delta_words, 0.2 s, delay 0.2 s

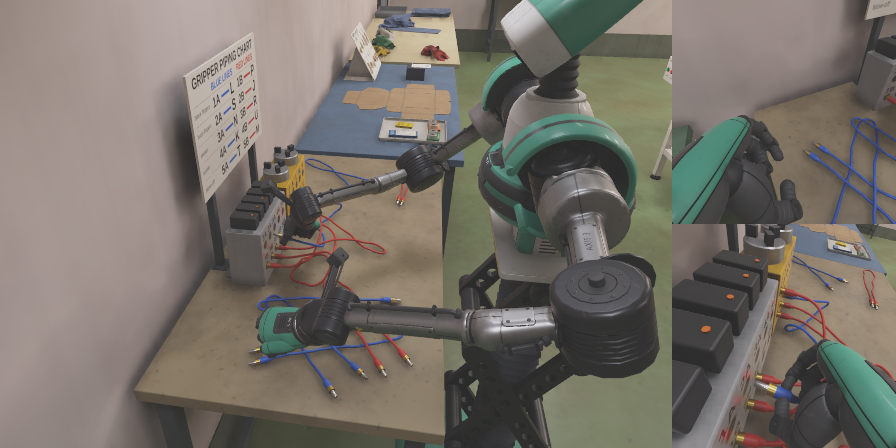R -130 718 1079, -42 90 8, 31 6 95, 2, tips 18 34 106, 18 57 109, 7 45 63, -10 43 55, -22 42 51. L -82 638 656, 10 87 49, 98 1 -21, 13, tips 18 -27 106, 17 -67 108, 6 -43 74, -10 -40 66, -22 -39 59. Base. Camera 818, 0 53 85, 100 0 0

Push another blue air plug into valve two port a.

R right 2 down 1 near 2 tipnear 2 cw 7 tipright 6 close 2t502510495i502489494m500500500r500500500l500500500 L right 0 open 1t500500500i500500500m500500500r500500500l500500500
